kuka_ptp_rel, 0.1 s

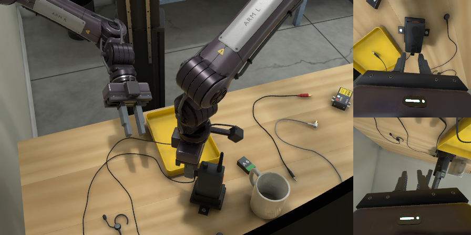R joints -1 22 -79 87 60 -14 3, 379 -7 932, 90 19 -38, -33 88 -33, 24. L joints 71 22 -110 73 -59 -9 32, 474 124 910, -1 1 -100, 94 -34 -1, 30. Torso joints 945. Base. Camera 992 49 1668, -66 5 -75, 6 100 2

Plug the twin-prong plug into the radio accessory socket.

L: PTP_REL {A1 0.85, A2 -0.21, A3 0.89, A4 1.93, A5 -1.71, A6 -0.47, A7 1.90}
